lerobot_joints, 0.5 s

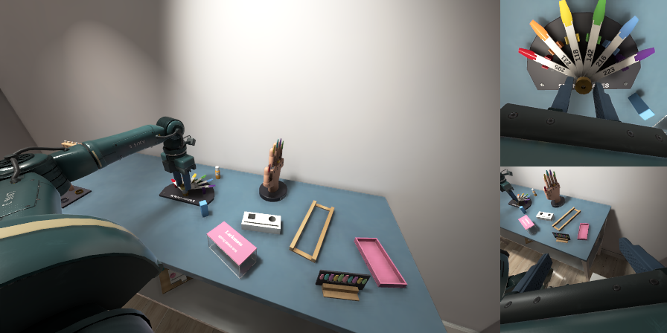R joints 103 106 -48 132 -47 74 -12, 285 -283 355, 60 57 -56, 74 -66 12, 110. L joints 58 83 -56 86 -94 92 4, 402 548 55, 0 1 -100, 5 -100 0, 33. Torso joints 275. Base. Head 35 31. Camera 103 52 447, 70 49 -51, 57 -82 0
{"right_j1.pos": 102.6, "right_j2.pos": 105.7, "right_j3.pos": -48.3, "right_j4.pos": 131.6, "right_j5.pos": -46.5, "right_j6.pos": 73.9, "right_j7.pos": -11.6, "right_grip.pos": 100, "left_j1.pos": 58.0, "left_j2.pos": 83.4, "left_j3.pos": -55.6, "left_j4.pos": 86.0, "left_j5.pos": -94.0, "left_j6.pos": 92.1, "left_j7.pos": 4.1, "left_grip.pos": 30, "t1.pos": 275.4, "forward.pos": 0.0, "left.pos": 0.0, "turn_left.pos": 0.0, "pan.pos": 34.9, "tilt.pos": 30.9}

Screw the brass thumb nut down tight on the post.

{"right_j1.pos": 102.6, "right_j2.pos": 105.7, "right_j3.pos": -48.3, "right_j4.pos": 131.6, "right_j5.pos": -46.5, "right_j6.pos": 73.9, "right_j7.pos": -11.6, "right_grip.pos": 100, "left_j1.pos": 56.6, "left_j2.pos": 83.0, "left_j3.pos": -53.8, "left_j4.pos": 85.7, "left_j5.pos": -94.4, "left_j6.pos": 92.9, "left_j7.pos": 65.9, "left_grip.pos": 30, "t1.pos": 275.4, "forward.pos": -0.1, "left.pos": 0.0, "turn_left.pos": 0.0, "pan.pos": 34.9, "tilt.pos": 30.9}
